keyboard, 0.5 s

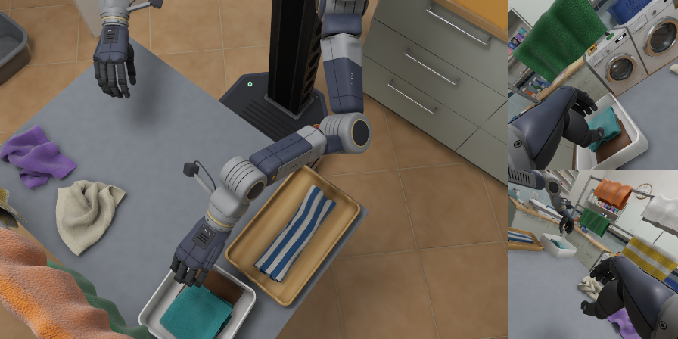R -304 907 582, 8 86 -50, -9 -50 -86, 50, tips 15 14 124, 21 79 126, 4 80 126, -12 80 121, -27 82 110. L -132 922 162, -16 96 -21, 59 27 76, 36, tips 15 -22 124, 21 -72 125, 4 -72 125, -12 -72 121, -28 -74 109. Base. Camera 1099, 0 93 37, 100 0 0

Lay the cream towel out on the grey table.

R> x1 L> a2 r4 w3
